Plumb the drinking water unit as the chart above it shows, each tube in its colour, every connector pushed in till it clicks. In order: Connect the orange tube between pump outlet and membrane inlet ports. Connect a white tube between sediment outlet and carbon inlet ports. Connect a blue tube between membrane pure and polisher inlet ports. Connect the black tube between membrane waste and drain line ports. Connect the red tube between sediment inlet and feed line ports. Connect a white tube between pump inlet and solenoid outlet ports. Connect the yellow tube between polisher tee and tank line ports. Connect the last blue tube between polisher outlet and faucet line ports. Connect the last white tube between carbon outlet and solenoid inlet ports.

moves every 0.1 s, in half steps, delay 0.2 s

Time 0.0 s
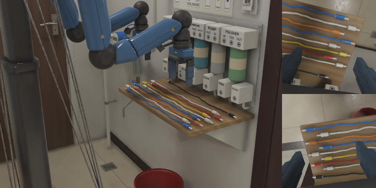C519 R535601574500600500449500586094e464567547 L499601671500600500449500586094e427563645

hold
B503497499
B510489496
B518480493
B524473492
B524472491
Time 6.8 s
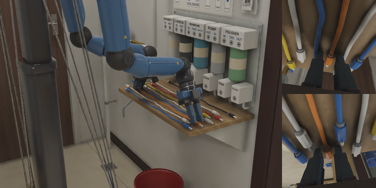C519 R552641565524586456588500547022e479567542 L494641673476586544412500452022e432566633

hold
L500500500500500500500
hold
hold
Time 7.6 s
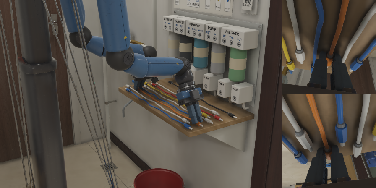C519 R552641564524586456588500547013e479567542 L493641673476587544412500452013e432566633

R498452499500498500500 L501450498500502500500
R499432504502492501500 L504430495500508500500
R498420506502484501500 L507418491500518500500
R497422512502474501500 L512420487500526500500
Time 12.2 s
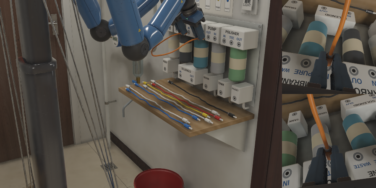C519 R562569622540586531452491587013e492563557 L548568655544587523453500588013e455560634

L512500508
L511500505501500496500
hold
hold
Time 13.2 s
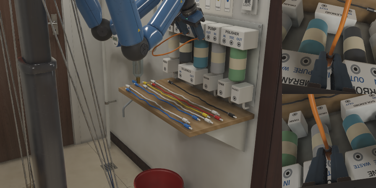C519 R562568622541586531452491588013e492563557 L550568656544587524453500588013e457560635

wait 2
L514500508
L523500513
L533500517504500495500
L540502521
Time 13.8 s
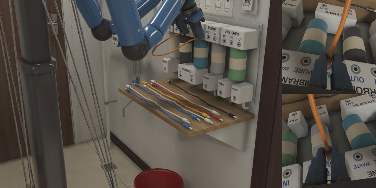C519 R562568622541586531452491587013e492563557 L550568656544587523453500588013e457559635

L538502521
R511506505 L531502517
R520506510 L516500509502500494500
R529506514500500500500 L502498501501500498500
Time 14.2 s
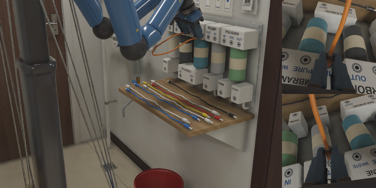C519 R561568622541586531452491587013e492563557 L551568657543587523453500588013e459558636

R531506517 L500500500
R525500513 L500500500
R522498512501500496500 L504500501
R533498517 L507502504
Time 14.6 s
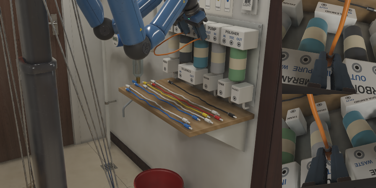C519 R566569624541586531452491588013e494562559 L551568657543587523453500588013e458559635

R544500522504502493500 L507502504
R547504525 L509504505
R538504521 L509504505500500500500
R531506517 L508504502
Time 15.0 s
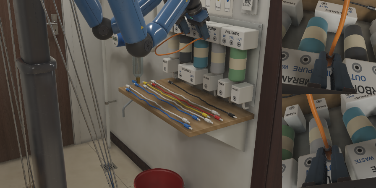C519 R568568625541586530452492588013e497560561 L551568657544587524453500588013e458559635

R514504508504500495500 L502502501498500501500
R498504499502500499500 L497500497
R494502498
L496500499499500502500
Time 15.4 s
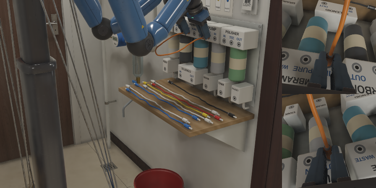C519 R569568626540586530452492588013e497560561 L551568657544586524453500588013e458559635

R496502499500500500500
hold
R498502499499500502510 L498500499500500500510
R496502499499500502509 L498500499500500500509
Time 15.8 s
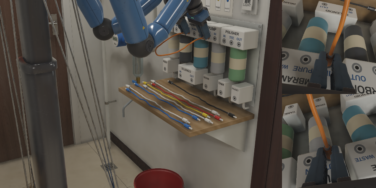C519 R569568626541586530453492588013e497561561 L551568657544587523453500588013e458559635

hold
hold
R498500499
hold
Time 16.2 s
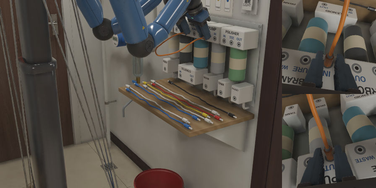C519 R568569626540586530453491588022e497561560 L551569657544587523453500588023e458559635

R498498499 L498496499
R492482492500502500500 L488482497500498500500
R485466479500506500500 L476466496500496500500
R481466457501516502500 L461462500499486498500
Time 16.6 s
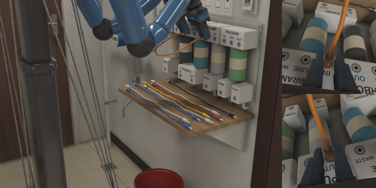C519 R568568625540586530453491588022e496561560 L550568657544587523453500588022e457559635

R480478438503524505500 L446470508498478493500
R482498429505530505500 L439488516500472494500
R487518426503534505500 L442504523499466496500
R495538428501536504500 L446520529501464498500
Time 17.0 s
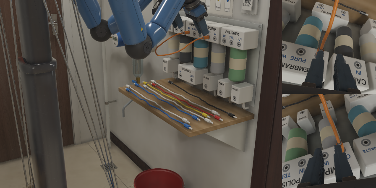C519 R564562615542587526465489593022e495562558 L541561658543586527442503582022e455560635

R498550431501538504500 L452532532501464498500
R500562440501536504500 L455542535500464500500
R502570447498536506500 L457550536499464502500
R502578455498536506500 L461560535499464502500
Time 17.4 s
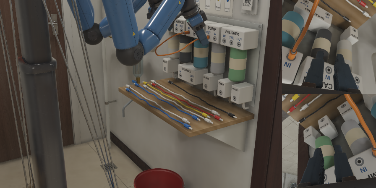C519 R563571599545588516493486599022e487565549 L530566664536585538423505563022e446564634

R502582461499536504500 L463566535499464502500
R503586468499536504500 L465570536499464502500
R504588472499536504500 L466572534499464502500
R504588476499536504500 L468574533499464504500
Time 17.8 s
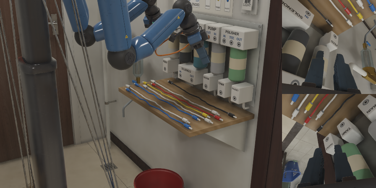C519 R563589590544590503520487597022e480567543 L521580672523586546408504540022e438566634

R503586480501536504500 L470576533497464503500
R502584484501536504500 L472576534498466501500
R501580488499536504500 L473574532500466500500
R500574494499536504500 L476572529499464502500
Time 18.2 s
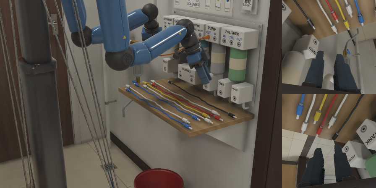C519 R564608585540591491547489588022e479567541 L514596679508587549401502513022e434566634

R499568498499534504500 L478570527498464501500
R498558499496534501500 L482568528500464500500
R497546503494534500500 L485568525502466501500
R496534505490532499500 L485564523500466500500
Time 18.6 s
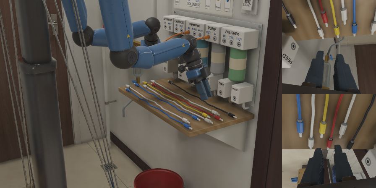C519 R564625583533592479569492572022e482566545 L509612686494587549401501486022e435566635

R496524505487528501500 L486560521499468502500
R497514503486524498500 L491550518500474500500
R498508501486518498500 L492542514500480500500
R496504501490512499500 L493530511500486500500
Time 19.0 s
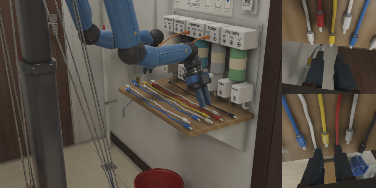C519 R564632584527590465583497555022e489565551 L506626691481587546408500462022e441564638

R498502499494508500500 L494518507500490500500
L495510503
L500502500
R498500499
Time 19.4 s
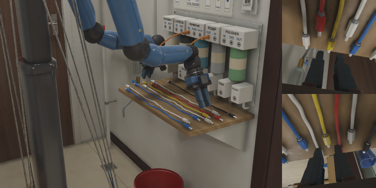C519 R563633585524587456588500548022e493563556 L505633693476587544412500452022e445563640

hold
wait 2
R498498499
hold
hold
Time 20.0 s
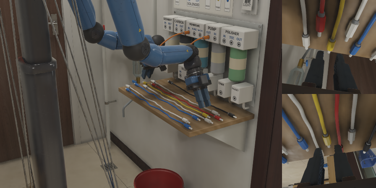C519 R563633585524587456588500548022e493563556 L505633693476587544412500453022e446563640

hold
hold
R501512498 L500512500
R501524498 L498524499
R501530498500502500500 L501530498
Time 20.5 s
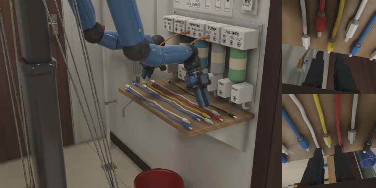C519 R563633584524587456588500548022e493563556 L505633693476587544412500453022e446563640

R500532500 L501532498
R500528500 L500526500
R500518500 L500518500
R500508500 L500508500
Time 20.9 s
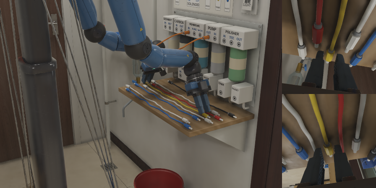C519 R563640584524587456588500547022e494562558 L505640693476587544412500453022e447562641

hold
hold
R498500499500500500478 L498500499500498500478
L500500500
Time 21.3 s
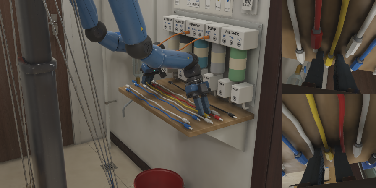C519 R563641584524587456588500547022e495562559 L505641693476587544412500453022e448562641

R500500500 L500498500500500500500
hold
hold
L500500500
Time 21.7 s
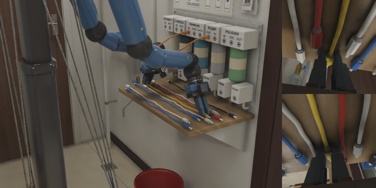C519 R563642584524587456588500547013e495562559 L505641693476587544412500452014e448562641

R500496500 L500498500
R500484500 L500484500
R499468498 L499468498
R490454485 L490454485
R480450467 L478450467
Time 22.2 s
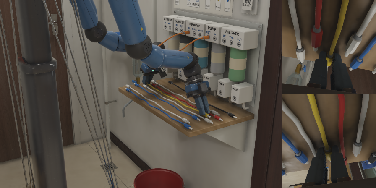C519 R563640584524587456588500547013e495562558 L505640693476587544412500452013e448562641

R468468443 L465468445
R458494426 L455494430500502500500
R458514426 L455516430
R465526440 L463526440
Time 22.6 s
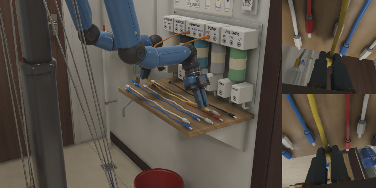C519 R559631578524587456588499547013e487565550 L501631686477587544412500452013e439565637

R479534465 L479534465
R491536487 L492538485
R500530500 L499532496
R501520502 L502522501
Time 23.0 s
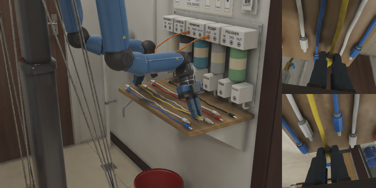C519 R551636565524587456588500547013e478567541 L493636674477587544412501453013e430567633

R500510500 L502510501
hold
hold
hold
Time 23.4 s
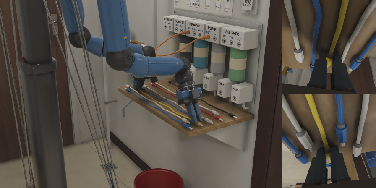C519 R552641565524586456588500547013e479567542 L493641673477587544412500453013e431567633

hold
R500500500500500500510 L500500500500500500510
R500500500500500500509 L500500500500500500509
hold
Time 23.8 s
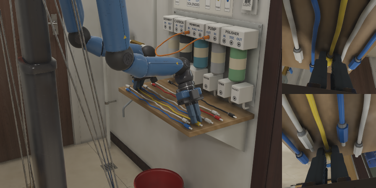C519 R551641565524587456588500547013e479567542 L493641673477587544412500453013e431567633

hold
hold
hold
R500496500 L500496500
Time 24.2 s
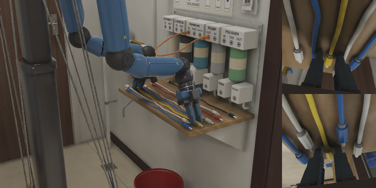C519 R551641565524587456588500547022e479567542 L493641673477587544412500453023e431567633

R496478499 L496478499
R488458499 L488458499
R466452495 L466452495
R444458491 L442460492
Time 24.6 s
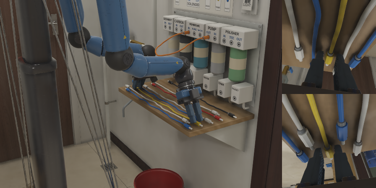C519 R551639565524587456588500547022e478567541 L492639673477587544412500453022e430567633

R436476491 L434478492
R441496494 L443496495
R475508508500498500500 L477506508
R516512523 L516510523
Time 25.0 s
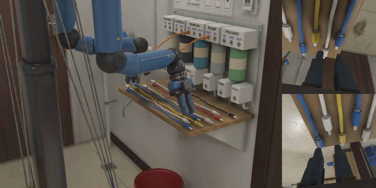C519 R541631563524587456588499547022e470567535 L482631672477587544412500453022e418567630

R556508538 L556508538499498502500
R582504548499500502500 L584504548
R594500551 L596500551
R593498553 L596498551
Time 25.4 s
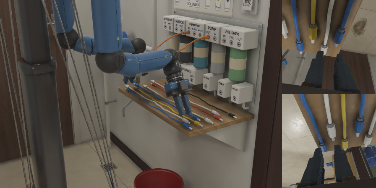C519 R543633568525587456588499548022e473567537 L484633676477587544412500453022e422567631

R590498550 L592498550
R584498548 L584498548
R566498547 L568496546
R547498546 L550496545
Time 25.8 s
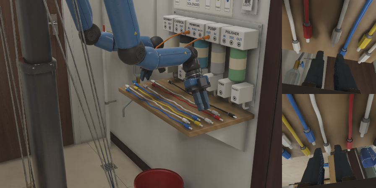C519 R563633579524587456588500548022e491564553 L505633688476587543412499452022e445564639

R525498538 L525500538
R507496529 L507500529
R496498515 L498498516
hold
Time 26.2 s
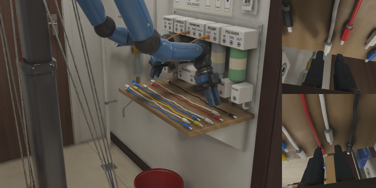C519 R574633588524587456588500548022e503557564 L516633697476587543412499452022e459557645

R498500499
hold
hold
R502510501 L500512500
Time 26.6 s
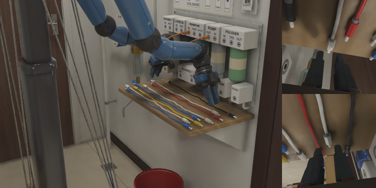C519 R574633590524587456588500548022e504557565 L516633699476587544412500452022e459557646

R502522499500502500500 L498524499
R501530498 L499530498
R501532498 L501532498
R500528500 L502526501
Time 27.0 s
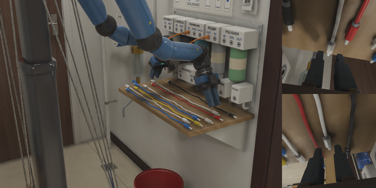C519 R574635590524587456588500547022e505556566 L516635699476587544412500452022e460557646

R502518501 L500518500
R500508500
hold
R498498499
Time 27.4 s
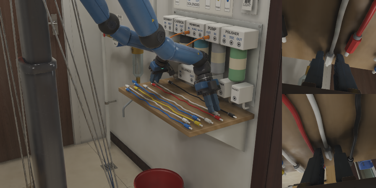C519 R575641590524587456588500547022e508554569 L516641699476587544412500452022e463555647

R498498499500500500478 L500500500500500500478
hold
hold
hold
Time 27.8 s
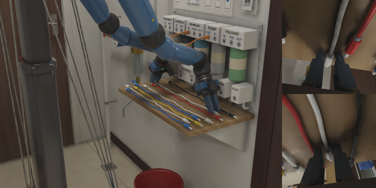C519 R574641590524587456588500547022e508554568 L516641699476587544412500452022e463555647

R500500500
hold
R500498500 L499496498
R500486500 L501486498
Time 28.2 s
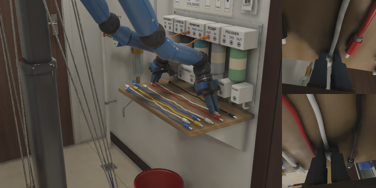C519 R574641590524587456588500547013e508554569 L516641699476587544412500452013e463555648

R501474496 L501474498
R505464483 L504462485
R503458468 L503458468
R474470458 L476470458
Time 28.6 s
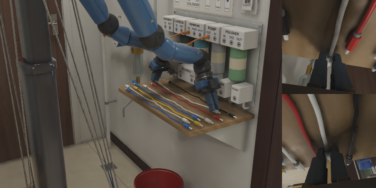C519 R575639590524587456588500547013e506555567 L516638699476587544412500452013e461556647

R442488453 L440488454
R424496452 L421498455
R419498455 L417500456
R421500457 L419500457
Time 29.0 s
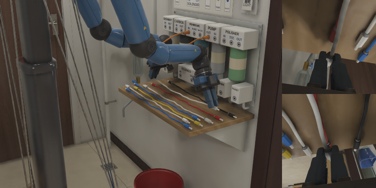C519 R572633583524587456588500547013e496562557 L513633692476587544412500453013e451561641

R422502458 L421500457
R423502456 L422502458
R424502458 L424502460
R437500466 L437500466
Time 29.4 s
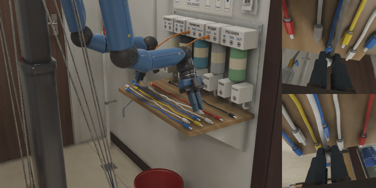C519 R552632572524587456588499547013e481567544 L493632681477587544412500453013e431567634

R455500475 L453500475
R477500487 L477500487
L494500498
R502502501
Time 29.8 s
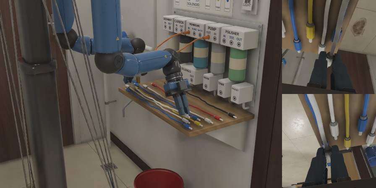C519 R538632565524587456588500547013e470567534 L479632673477587544412500453013e417567630

hold
hold
L498500499
L496500499
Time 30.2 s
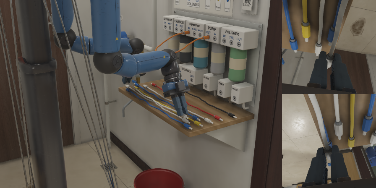C519 R538633564524587456588500547013e469567533 L479632673476587544412500452013e416567630

R498498499
hold
hold
hold
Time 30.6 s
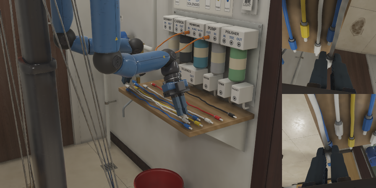C519 R537632564524587456588500547013e469567533 L478632673476587544412500452013e416567630

R499498504504494499500 L505482505501506498500
R495494511509488498500 L511460511499512496500
R485486523513480497500 L516440517496520493500
R475478539516474496500 L521428520496526493500
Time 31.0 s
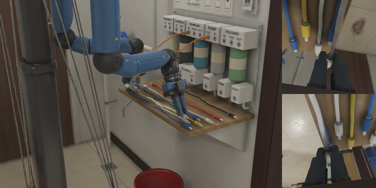C519 R537632565525587458587499549013e469567533 L479631674478587544411500454013e415567630

R464470554516472494500 L524430519498530493500
R456464569517470492500 L523440515498532493500
R452458578517470492500 L522450512498532491500
R450456584516470494500 L520456510500530492500
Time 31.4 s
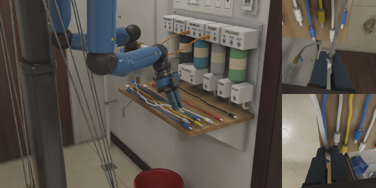C519 R532628573534590472577490563013e464566526 L483617677490589544404504471013e412567628

R449458586514470494500 L521458506500530492500
R451460586515470492500 L522458504498532493500
R455460587517468492500 L522458504498532493500
R461460589516468494500 L522458504498530491500
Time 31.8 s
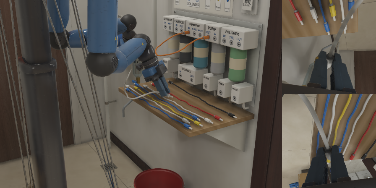C519 R521619591544590492560478577013e466566521 L488607679507589544401510495013e410567627

R465458590516468494500 L524458503498530491500
R469456591516468494500 L527456501498532493500
R476454593516468494500 L529454502498532493500
R485448593516470494500 L531452502498532493500
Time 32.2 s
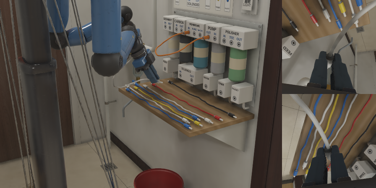C519 R512610610548587513538466586013e470566524 L493597680522589539403516518013e409567626

R495442594516470494500 L532452503498532493500
R504440592516468494500 L534452503498532493500
R513440589516468494500 L534456503498532493500
R520440584516468494500 L534460503498532493500
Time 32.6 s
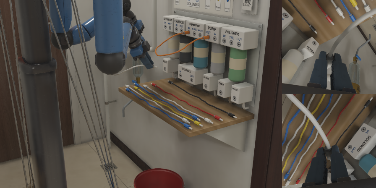C519 R509600628547582532519455588013e472567533 L499588680534589532410521538013e414567628

R526442578518468497500 L534464503496532493500
R530442573518468497500 L534466503496532493500
R533444569518470497500 L534468505496532493500
R535446568517470498500 L536472506495532495500
